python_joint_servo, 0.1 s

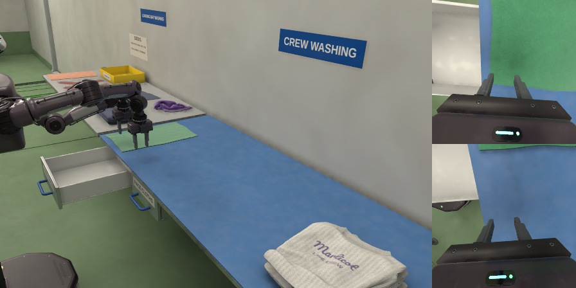R joints 102 7 -118 50 -77 26 44, 629 -113 913, 0 1 -100, 100 -1 0, 45. L joints 47 -10 -3 66 -12 -114 -71, 636 113 913, 0 1 -100, 100 -2 0, 45. Torso joints 687. Base. Camera -21 -1675 1629, 53 75 -39, 82 -57 2
right.servo_j([1.781, 0.121, -2.057, 0.872, -1.336, 0.450, 0.766])
right.gripper.move(0.045)
left.servo_j([0.817, -0.170, -0.050, 1.152, -0.208, -1.984, -1.242])
left.gripper.move(0.045)
torso.move(0.687)
base.move(0.000, 0.000, 0.000)

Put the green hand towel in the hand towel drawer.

right.servo_j([1.776, 0.099, -2.067, 0.844, -1.339, 0.460, 0.760])
left.servo_j([0.820, -0.166, -0.041, 1.141, -0.209, -1.977, -1.248])
base.move(0.012, 0.025, -0.002)
